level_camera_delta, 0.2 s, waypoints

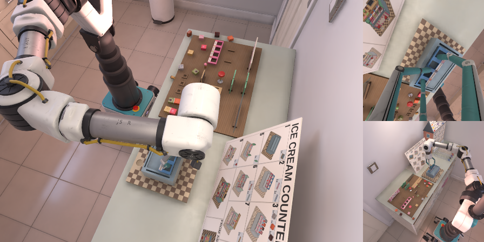R -26 666 245, -16 99 3, -93 -16 34, 66, tips 0 17 189, 44 24 199, -44 24 199. Base. Camera 1615, -3 88 48, 100 4 0

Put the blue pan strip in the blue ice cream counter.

R501501503500500500485t500500500i493499499m507499499 B500501500
